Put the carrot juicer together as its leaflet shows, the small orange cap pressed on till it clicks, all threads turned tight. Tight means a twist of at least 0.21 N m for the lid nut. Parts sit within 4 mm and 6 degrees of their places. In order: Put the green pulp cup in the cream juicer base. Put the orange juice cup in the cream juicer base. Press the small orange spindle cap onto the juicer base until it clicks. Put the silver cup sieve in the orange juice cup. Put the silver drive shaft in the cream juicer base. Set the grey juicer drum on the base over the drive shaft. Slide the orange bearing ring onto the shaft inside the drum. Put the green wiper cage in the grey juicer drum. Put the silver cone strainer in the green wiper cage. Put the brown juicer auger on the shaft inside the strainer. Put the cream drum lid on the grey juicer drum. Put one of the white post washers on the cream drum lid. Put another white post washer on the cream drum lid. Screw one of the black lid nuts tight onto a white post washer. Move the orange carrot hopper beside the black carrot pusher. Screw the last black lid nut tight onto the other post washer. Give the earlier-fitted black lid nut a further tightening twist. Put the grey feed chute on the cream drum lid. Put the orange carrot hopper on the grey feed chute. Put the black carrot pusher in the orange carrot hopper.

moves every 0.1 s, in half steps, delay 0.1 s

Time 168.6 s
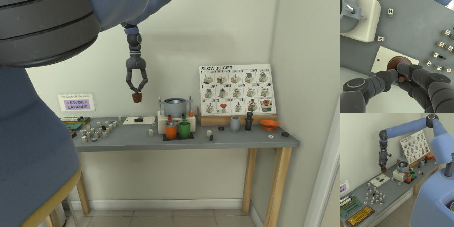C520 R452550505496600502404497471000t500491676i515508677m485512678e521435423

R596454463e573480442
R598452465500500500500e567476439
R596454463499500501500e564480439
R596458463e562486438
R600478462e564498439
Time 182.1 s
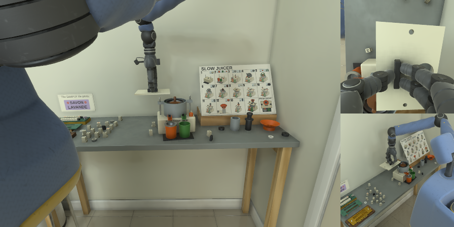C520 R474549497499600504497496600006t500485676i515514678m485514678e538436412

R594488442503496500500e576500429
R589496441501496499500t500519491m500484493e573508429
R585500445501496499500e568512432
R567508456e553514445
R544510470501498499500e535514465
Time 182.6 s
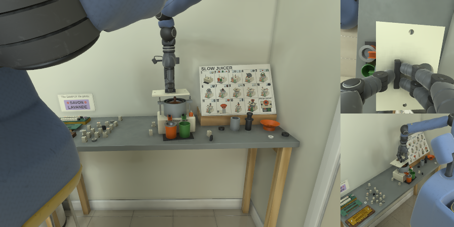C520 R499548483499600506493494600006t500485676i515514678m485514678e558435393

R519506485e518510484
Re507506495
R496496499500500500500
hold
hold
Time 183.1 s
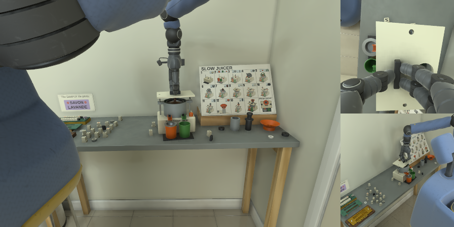C520 R503550480499600507493493599006t500485676i515514678m485514678e563437388

R497506497503500500500
R497518497
R497528497503500500500
R499528499
R497522497e503512503
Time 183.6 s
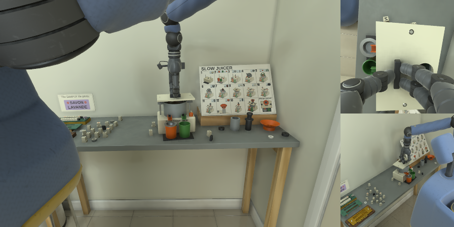C520 R503555480499600508493492599006t500485676i515514678m485514678e564440388

R497516497
hold
hold
hold
R499498499t500514494i500488495m500487495
Rt500505498i500496498m500496498
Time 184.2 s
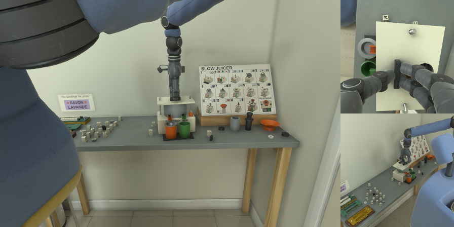C520 R503558480499600509493491599006t500485676i515514678m485514678e564441389

Rt500499500i500501500m500501500
Rt500498500i500502500m500502500
Rt500498500i500502500m500502500
hold
R496494499
R496478499i500501500
R493458499500498500500
R467452500500482500500
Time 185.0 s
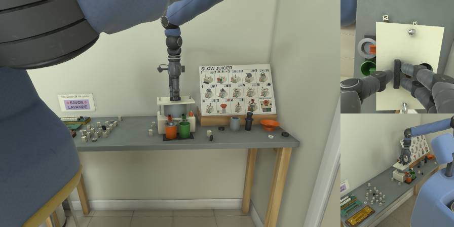C520 R503557480499600509493491599012t500482676i515517678m485517678e564441388

R435460503499462499500e470472524
R408480505499446499500e455476543
R393500507499438499500e448486553
R390518505499436499500t500499500e442496561
R390526505499436499500e440502562
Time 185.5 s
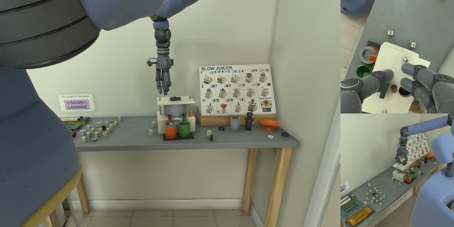C520 R486550481497600507458492591012t500482676i515517678m485517678e556434395

R390530505497434500500e438508565
R391534503497436500500e433508564
R390536505500436500500e428508564
R390536505501436499500e423510563
R391536506501436499500e419510562
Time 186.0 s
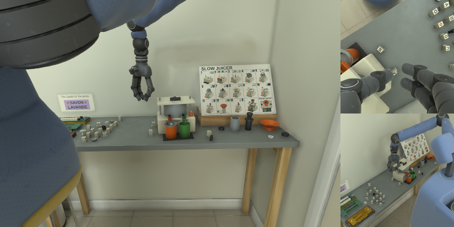C520 R458559483495600503415495552013t500481676i515517678m485517678e537434412

R393536505499436499500e416512559
R391536503499436499500e410512556
R390536505501436499500e405512554
R390536505501436499500e402512551
R390536505501436499500e397512547
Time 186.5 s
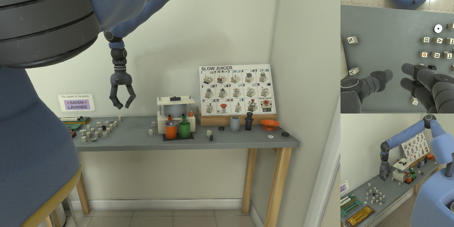C520 R430569484496600500400496496013t500481676i515517678m485517678e513435427

R390536505501436499500e393514543
R393536505501436499500e393514537
R390536505503436500500e391516533
R390536505503436500500e388516527
R390536505503436500500e384518523
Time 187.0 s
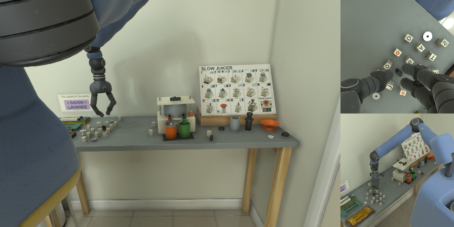C520 R402579485499600498419498442013t500481676i515517678m485517678e484438437

R391536503503436500500e382520519
R394538503503438500500e399538518
R401538504503442500500e423566522
R421532503503454500500e449572521
R446524502503468500500e464550513
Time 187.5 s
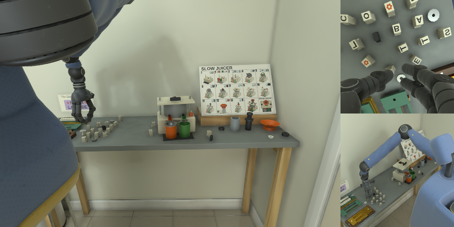C520 R374590487500600499463499407013t500481676i515517678m485517678e456445442

R473512500503484500500
hold
hold
hold
hold
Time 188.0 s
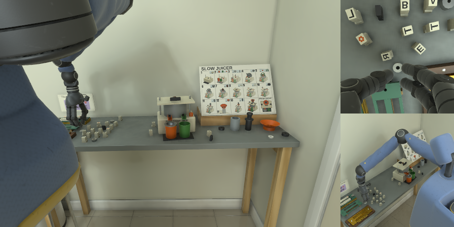C520 R367593487500600500477500403013t500481676i515517678m485517678e450451443

hold
R500500497
hold
hold
hold
R501516499500498500500
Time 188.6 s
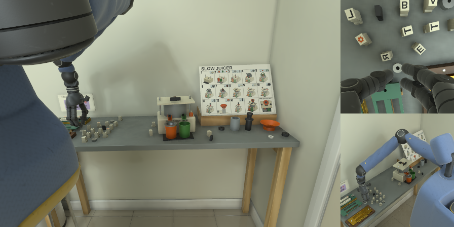C520 R367594487500600500477500403013t500481676i515517678m485517678e451451443

R501532499499498501500e505542510
R499536499e510556512
R499526499e510546509
R501514499e506528505
R500502497e503514503
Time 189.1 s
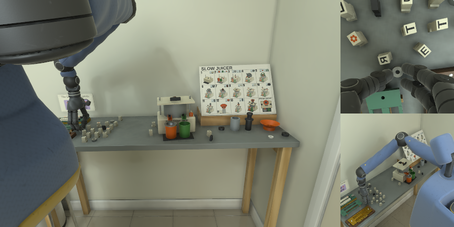C520 R367600487500600499478499402013t500481676i515517678m485517678e452459445

hold
Rt500503501i500495500m500495500
Rt500504501m500494500
R500498500t500505500i500495500
Rt500506500i500494500m500494500
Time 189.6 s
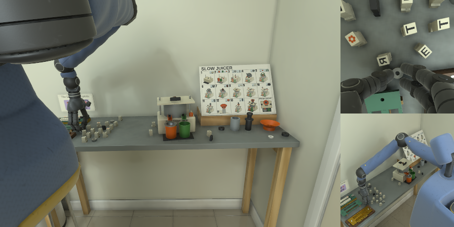C520 R367601487500600500478499402008t500483677i515514678m485514679e453461446

Rt500506500i500495500m500494500
Rt500506500i500495500
Rt500505498i500495498m500495498
Rt500510495i500491496m500491496
Rt500515492i500487494m500487494
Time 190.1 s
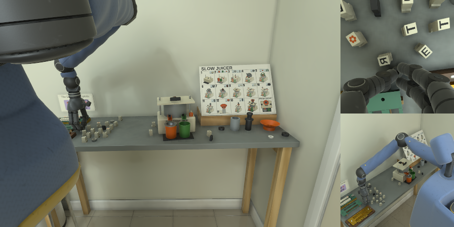C520 R367601487500600500478500402000t500490677i515509679m485508679e453461445

R499494499m500488494
R499488499
R500476497
R500468497
R500462497
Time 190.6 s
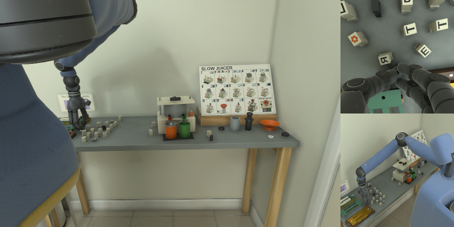C520 R367599487500600500478500402000t500489677i515509679m485508679e453459445

R499464499
R499476499
R499490499
hold
hold
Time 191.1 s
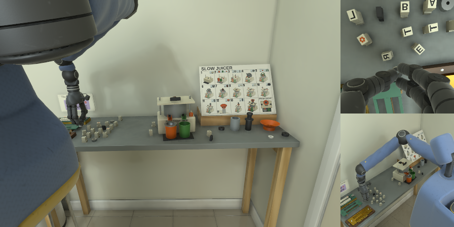C520 R367592487500600500478500402000t500489677i515509679m485508679e454455444

R514490497500504500500
R535478497500508500500
R561468499500516500500
R582462499500520500500e576476491
R596462499500522500500e586472486
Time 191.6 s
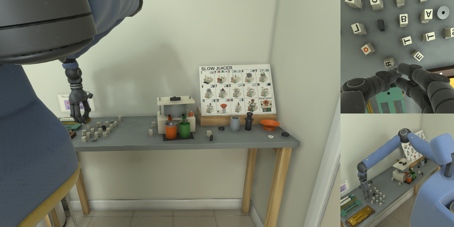C520 R374589487500600500472500404000t500489677i515509679m485508679e462453444

R600460500499524499500
R599462499499526499500
R599462499499526499500
R600462500499524499500
R599464499499524499500e584478471
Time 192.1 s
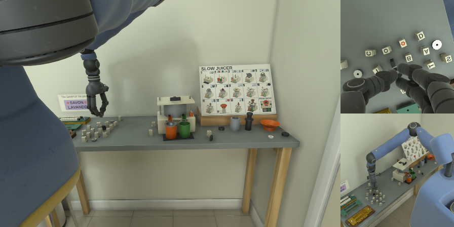C520 R400579488499600500452500412000t500489677i515509679m485508679e486446439

R598462500500524500500
R596462499500524500500
R598462500499526499500
R598464500499526499500e572484463
R598462500499524499500e572482460
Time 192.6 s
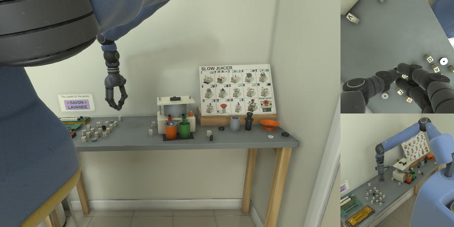C520 R426570488499600500433499425000t500489677i515509679m485508679e509440431

R598460500499524499500e572484457
R599462499499524499500e569488457
R599462499499524499500e565490456
R599460501500526500500e563490455
R596462502500524500500e558490455
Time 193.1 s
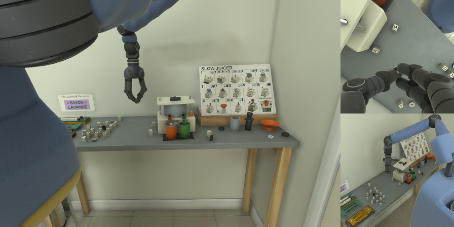C520 R453560489499600500419499442000t500489677i515509679m485508679e528436419

R595464500499524499500
R588468499499522499500
R571476500501518499500
R551484498501514499500
R524492498
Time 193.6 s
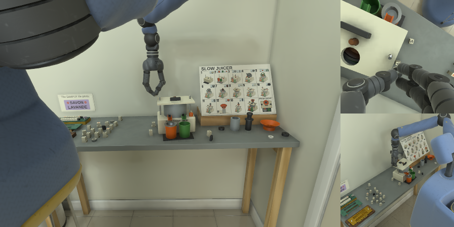C520 R477552489498600500409498460000t500489677i515509679m485508679e543434407

R504496498499502499500
hold
hold
R499496499
hold
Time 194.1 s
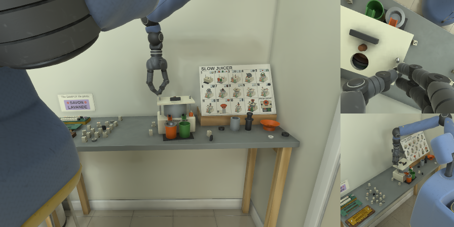C520 R480552489499600499407498463000t500489677i515509679m485508679e544434406

hold
R496496499
hold
hold
hold
